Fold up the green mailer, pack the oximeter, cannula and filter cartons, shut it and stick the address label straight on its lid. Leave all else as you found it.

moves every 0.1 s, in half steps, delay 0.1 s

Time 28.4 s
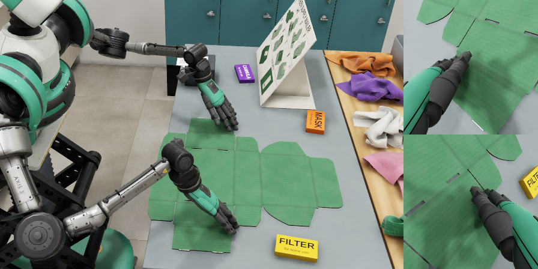C536 R501725458471595489594531513030t555604574i527644597m505654600r483642601l460623585e424689415 L508725577476596514415472545029t556396574i527357598m504345600r482355598l460377585e430684625

R444502505m501496505 L446504505m502505506
R444504505 L444504505i500498497m502505506
R444504505m500495505 L444502505m501506507
R442502505m500495506 L444502505i500500499
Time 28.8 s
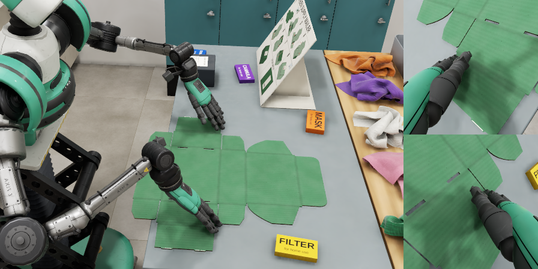C536 R490725459471595489594531513031t555604574i527644597m505655599r483642601l460623586e417689410 L497725578476596514415473545030t556396574i527355596m504345600r482355598l460377585e422681631

R442502503m500494506 L446504503i500502502m501506507
R444504503m500495506 L446504503
R446504503m501494507 L446504503i500501501
R462504502m501494507 L462504502
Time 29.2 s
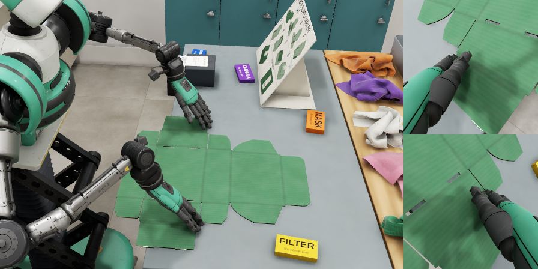C536 R479725460471595489594531513030t555604574i527643597m504655600r483642601l460623585e409687406 L487725578476596514415473545030t556396574i527357597m504346601r482355598l460377585e414674637

Lm502507507
Rm501493508
L498504502
R498500500m501493508 L498500502
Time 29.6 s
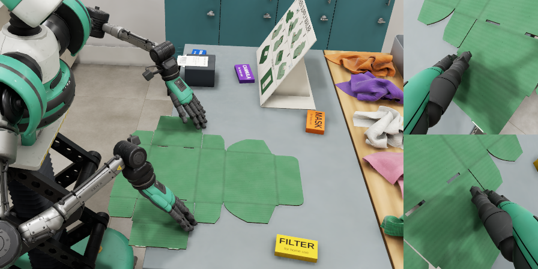C536 R476725460471595489594531513030t555604574i527643597m504654601r483642601l460623586e406685404 L484725578476596513415473545029t556396574i527357597m504346602r482355598l460377585e411671639

R496470500500498502500m501493508 L512482501500500502500
R496438502504494498500 L532462498500502500500
R496440506508486494500m500499501 L550464499496508494500m500501501
R493466512513478489500m500504495 L556482501489514489500m499496496
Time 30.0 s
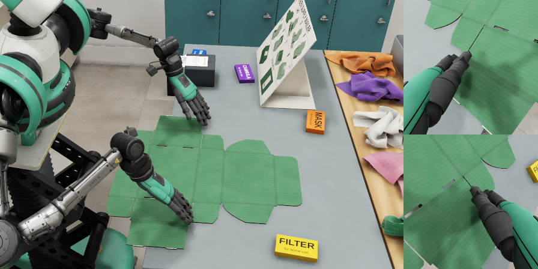C536 R475717461473596490595528516027t555604574i527643597m505648608r483642601l460623585e407684403 L488720578477596513415474546026t556396574i527357597m506352608r482355598l460377585e414672638

R491488519517474487500m499505494 L558502505485518485500m498495495
R489494519517470487500 L558512507485518485500m499496496
R489496519517470487500m500502498 L558516507485518485500
R489498519519470485500m500501499 L558518507485520485500m500499499
